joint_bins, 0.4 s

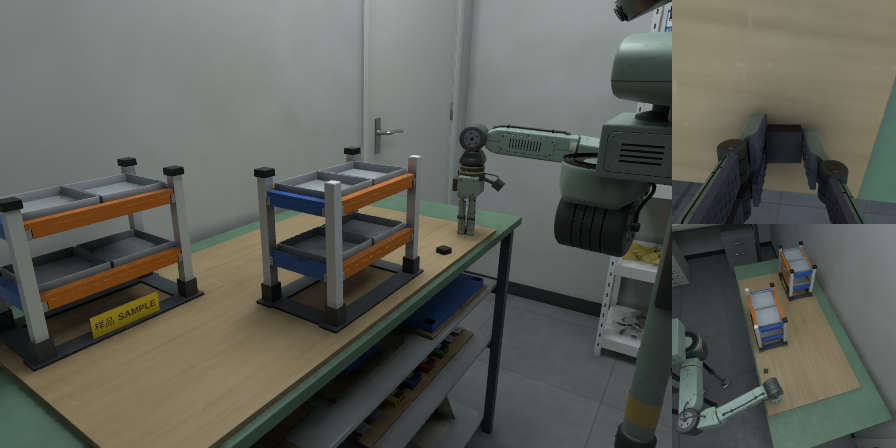R joints 97 96 -83 106 98 -95 4, 578 -326 31, 0 1 -100, 11 -99 -1, 26. Torso joints 611. Base. Camera 109 910 461, 57 -76 -31, -80 -60 -1

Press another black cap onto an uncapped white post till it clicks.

127 131 134 126 133 123 128 35 128 128 128 128
